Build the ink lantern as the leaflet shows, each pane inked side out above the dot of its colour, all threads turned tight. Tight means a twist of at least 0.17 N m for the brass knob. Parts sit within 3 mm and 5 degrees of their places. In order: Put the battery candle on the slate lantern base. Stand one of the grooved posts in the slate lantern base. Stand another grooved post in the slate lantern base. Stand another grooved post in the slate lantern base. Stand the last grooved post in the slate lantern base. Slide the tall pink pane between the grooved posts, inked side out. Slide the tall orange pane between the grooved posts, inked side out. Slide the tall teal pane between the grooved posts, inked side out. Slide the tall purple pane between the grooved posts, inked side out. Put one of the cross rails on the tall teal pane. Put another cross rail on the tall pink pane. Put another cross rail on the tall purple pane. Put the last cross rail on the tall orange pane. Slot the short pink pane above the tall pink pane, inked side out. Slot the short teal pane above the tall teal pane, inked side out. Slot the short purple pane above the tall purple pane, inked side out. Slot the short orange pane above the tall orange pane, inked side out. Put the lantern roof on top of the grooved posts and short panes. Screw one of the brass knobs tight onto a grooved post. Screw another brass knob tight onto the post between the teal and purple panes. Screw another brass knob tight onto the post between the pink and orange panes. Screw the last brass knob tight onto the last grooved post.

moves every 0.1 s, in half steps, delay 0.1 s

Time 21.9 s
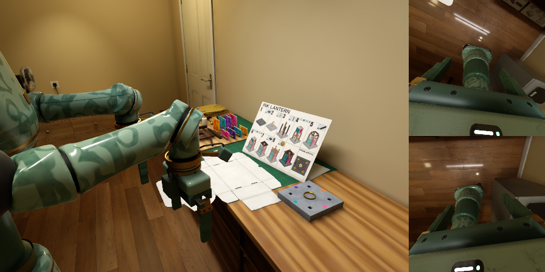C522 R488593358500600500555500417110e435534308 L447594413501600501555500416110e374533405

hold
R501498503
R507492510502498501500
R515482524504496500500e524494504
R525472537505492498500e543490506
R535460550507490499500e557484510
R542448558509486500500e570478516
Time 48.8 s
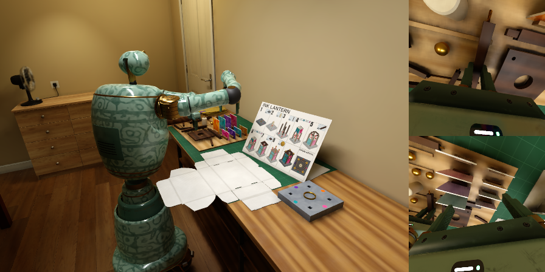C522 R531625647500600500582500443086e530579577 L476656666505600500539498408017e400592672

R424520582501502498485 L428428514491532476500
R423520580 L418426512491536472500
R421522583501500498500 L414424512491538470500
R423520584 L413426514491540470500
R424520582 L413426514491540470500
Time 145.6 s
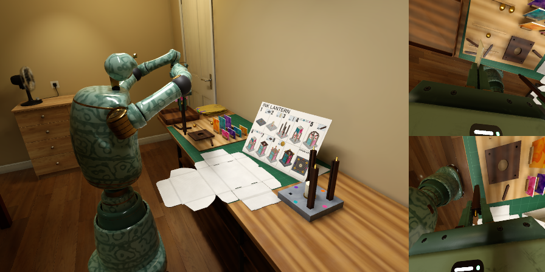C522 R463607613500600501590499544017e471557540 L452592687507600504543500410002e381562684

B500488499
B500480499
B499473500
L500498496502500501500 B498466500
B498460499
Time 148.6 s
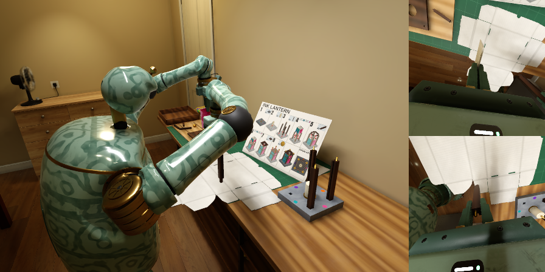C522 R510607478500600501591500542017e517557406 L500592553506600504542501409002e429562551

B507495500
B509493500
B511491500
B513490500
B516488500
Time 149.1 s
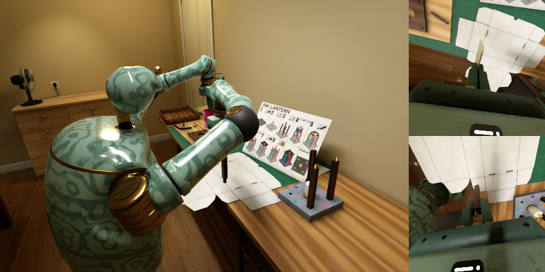C522 R515607477500600501591500542017e523557404 L506592551506600504542501409002e435562549

B517486500
B519485500
B521484500
B522483500
B523482501
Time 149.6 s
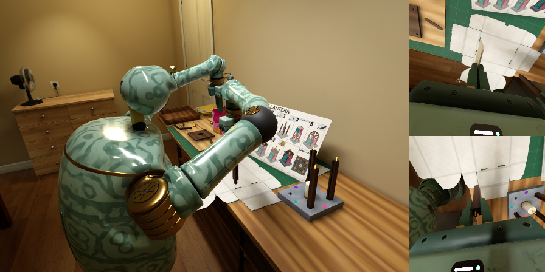C522 R527607473500600501591500542017e536557400 L518592547506600504542501409002e448562545

B523481501
B524480500
B525480500
B525480500
B525480500
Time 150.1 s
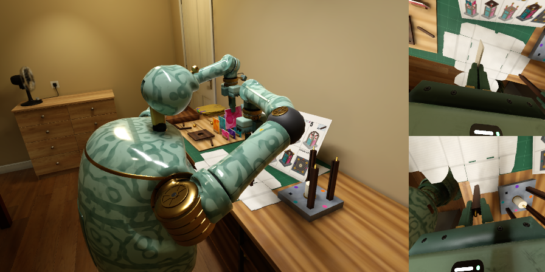C522 R545607467500600501590500543017e552557395 L535592542506600504542501409002e464562540

B524481500
B523482500
B522482500
B522482500
B521484500
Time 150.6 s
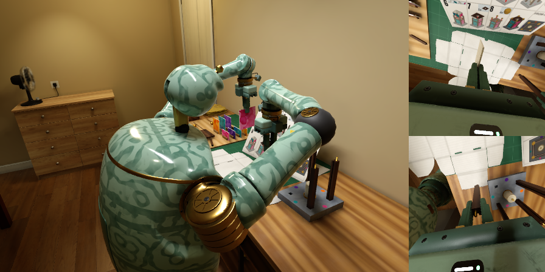C522 R559607463500600501590500543017e566557390 L550592537506600504542501409002e478562535

B519485500
B517487501
B514488501
B512490500
B511492500
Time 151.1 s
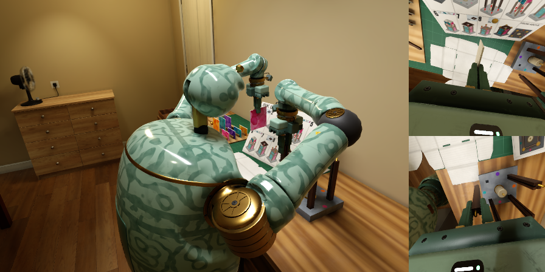C522 R570607460500600501590500543017e577557387 L560592534506600504542501409002e489562532

B509493500
B506495500
hold
hold
hold
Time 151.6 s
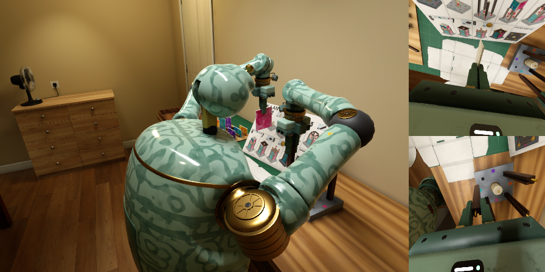C522 R573607459500600501590500543017e580557386 L563592533506600504542501409002e492562531

hold
hold
R517516521
R532532541501498498500
R528534536
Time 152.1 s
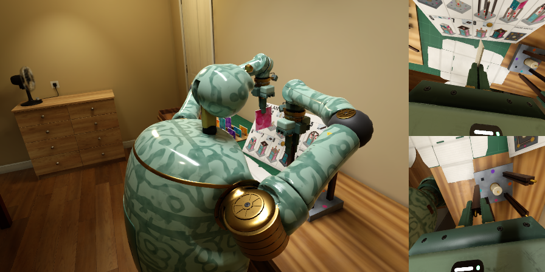C522 R577610463500600500590500543017e579561390 L563592533506600504542501409002e492562531

R514522517
R503510503
hold
hold
hold
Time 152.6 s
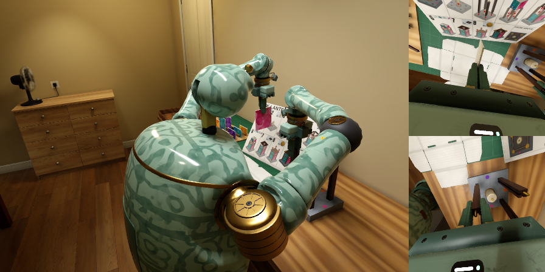C522 R578614465501600501590499543017e578563392 L563592533506600504542501409002e492562531

R500500500
R500502500
R498506499
R499508497
R499508497501498503500
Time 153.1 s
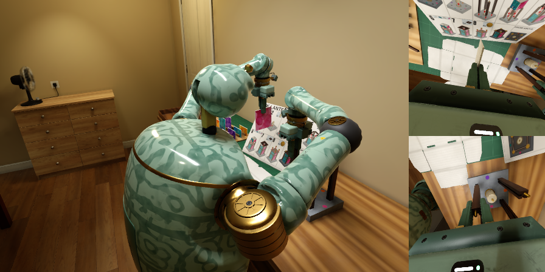C522 R579615465501600501590499544017e579564392 L563592533506600504542501409002e492562531

R500508500
R500510500500500500500
R498510499
R498510499
R498510499
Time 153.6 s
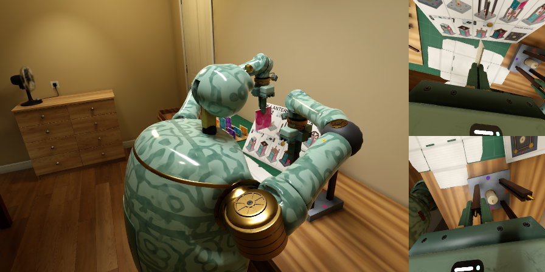C522 R579618465500600501590500544017e579566392 L563592533506600504542501409002e492562531

R499510497
R501510498
R500510500
R498510499
R498510499
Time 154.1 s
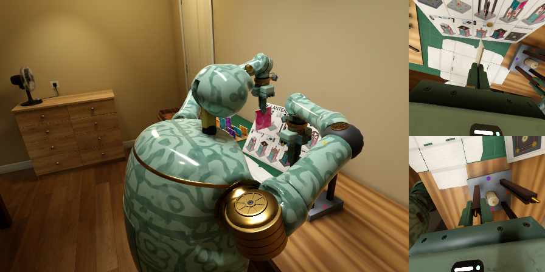C522 R579621465500600501590500544017e580568392 L563592533506600504542501409002e492562531

R498510499
R498506499
hold
hold
R500500500
hold
